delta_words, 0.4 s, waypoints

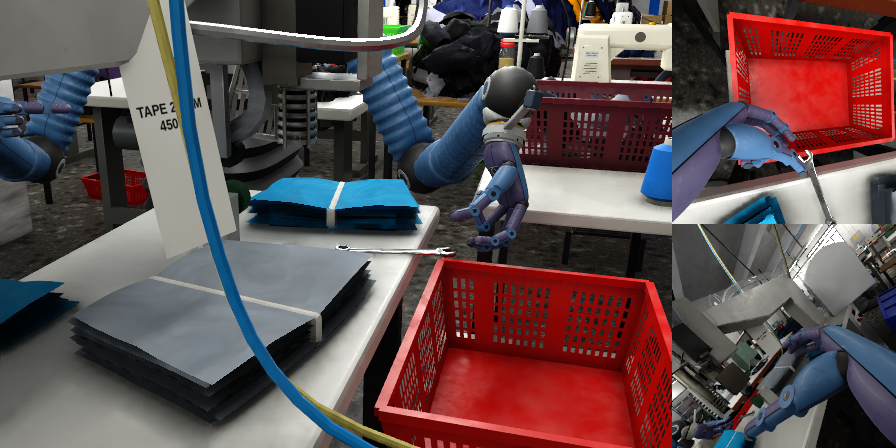R -449 171 1042, 99 -4 -14, -14 -10 -98, 116, tips 15 -27 139, 23 111 142, 6 111 142, -11 111 137. L 197 321 950, -68 47 -56, -59 -80 5, 35, tips 15 -16 144, 24 -66 142, 6 -66 142, -9 -31 71. Camera 563, 0 32 95, 100 0 0

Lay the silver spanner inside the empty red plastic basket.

R right 0 tipaway 0 L left 7 down 18 near 3 tipaway 12 ccw 22 tipleft 8 open 1t500500500i500500500m500500500r500500500
